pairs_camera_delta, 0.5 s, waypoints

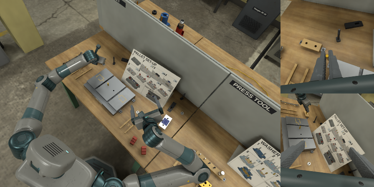R 21 54 961, -13 -50 85, 93 -37 -8, 128. L -306 -264 1394, 8 -9 99, 95 30 -5, 9. Base. Camera 1239, 10 -50 -86

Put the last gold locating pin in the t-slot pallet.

R: position x=+0 y=+0 z=+0 rotation rx=+0.0 ry=+0.1 rz=+0.0 | L: position x=+91 y=+170 z=-83 rotation rx=-3.0 ry=+10.7 rz=+18.5 grip=-9 | base forward=+0 left=+0 turn_left=+0.0
